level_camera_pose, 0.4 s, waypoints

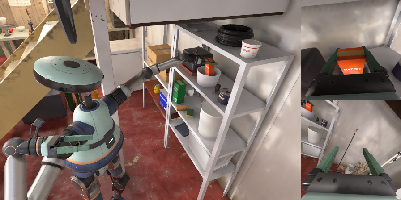R -216 506 440, 98 7 18, 19 -42 -89, 80. L 464 556 1256, 97 18 17, 18 1 -98, 69. Camera 1938, 1 59 81, 100 -1 0
R446626360598507518519458411080 L616639564597518517518501402069

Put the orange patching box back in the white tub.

R446627360 L619641564595526517517501402059
